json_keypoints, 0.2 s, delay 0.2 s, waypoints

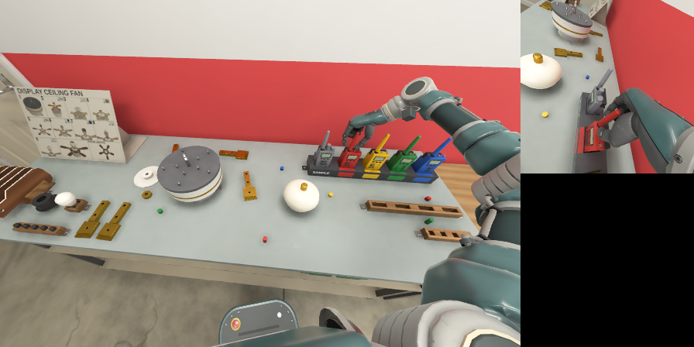R 562 -429 954, -12 9 -99, 63 77 -1, 13, tips 15 27 125, 15 67 126, 7 43 74, -10 40 66, -21 39 60. Base. Head -9 50. Camera 129 -18 1381, 63 -10 -77, -16 -99 0
{"arm": {"points": [577.3, -440.3, 1072.5, 551.9, -442.0, 954.1, 572.8, -416.4, 953.8], "thumb": [14.9, 26.9, 124.7], "index": [15.2, 66.8, 125.6], "middle": [6.6, 43.2, 74.2], "ring": [-9.9, 40.0, 65.8], "little": [-21.4, 38.7, 59.6]}, "base": [0.0, 0.0, 0.000], "head": [-0.161, 0.874]}

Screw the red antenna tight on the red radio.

{"arm": {"points": [578.9, -436.5, 1073.6, 554.3, -443.5, 955.2, 569.1, -414.0, 955.0], "thumb": [15.1, 26.1, 124.7], "index": [14.7, 67.2, 125.6], "middle": [6.5, 43.3, 74.4], "ring": [-9.9, 40.0, 66.0], "little": [-21.2, 38.7, 59.6]}, "base": [0.0, -0.2, 0.000]}
